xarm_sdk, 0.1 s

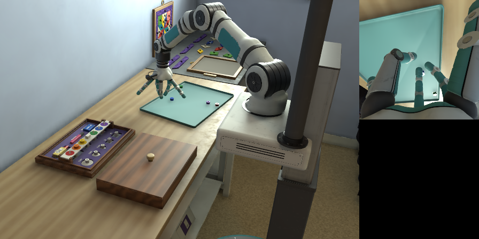R 611 -394 69, 0 1 -100, 28 -96 -1, 28, tips 0 -22 146, 113 -37 129, 13 17 147, -13 18 147, -113 -37 129. Base. Camera -75 1198 866, 30 -83 -48, -93 -36 4
arm.set_servo_cartesian([610.7, -393.5, 69.0, -179.6, 0.0, 16.2])
arm.set_gripper_position(150)
arm.move_thumb(0.0, -21.9, 146.5)
arm.move_index(112.8, -36.5, 129.2)
arm.move_middle(13.1, 17.4, 146.9)
arm.move_ring(-13.1, 18.0, 146.6)
arm.move_little(-113.4, -36.8, 128.5)
base.move(0.0, 0.0, 0.0)

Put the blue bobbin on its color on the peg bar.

arm.set_servo_cartesian([600.5, -444.4, 56.6, -180.0, -0.1, 10.2])
arm.set_gripper_position(153)
arm.move_thumb(0.0, -22.4, 146.5)
arm.move_index(112.6, -36.0, 129.9)
arm.move_middle(13.2, 17.5, 146.8)
arm.move_ring(-13.3, 18.0, 146.6)
arm.move_little(-114.1, -36.9, 128.7)
